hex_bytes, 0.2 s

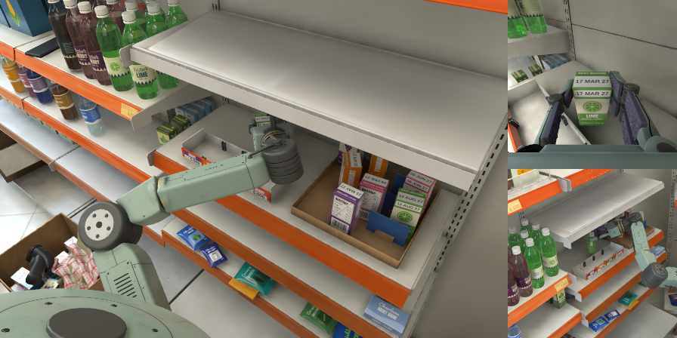R 9 538 774, -12 29 95, 99 0 13, 51. Base. Camera 1417, -2 67 75, 100 4 0

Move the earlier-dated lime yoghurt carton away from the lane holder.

87E7EF7E07EA81380F96E800800800
